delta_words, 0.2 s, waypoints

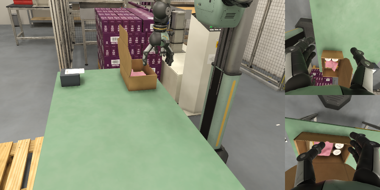R 125 397 1310, -1 99 -11, 48 -9 -87, 68, tips 0 -29 145, 23 53 147, 0 56 146, -23 52 146. L 85 336 954, 0 100 4, -97 1 -25, 99, tips 0 61 146, 23 -56 147, 0 -56 147, -23 -56 147. Base. Camera 587, 2 48 88, 100 -4 0

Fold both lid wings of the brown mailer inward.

R left 22 up 15 away 15 ccw 7 tipleft 2 close 9t500500500i500489500m500489500r500489500 L left 12 up 5 away 8 tipaway 2 ccw 1 tipleft 1 close 15t500494499i500512500m500511500r500511500 B500500500
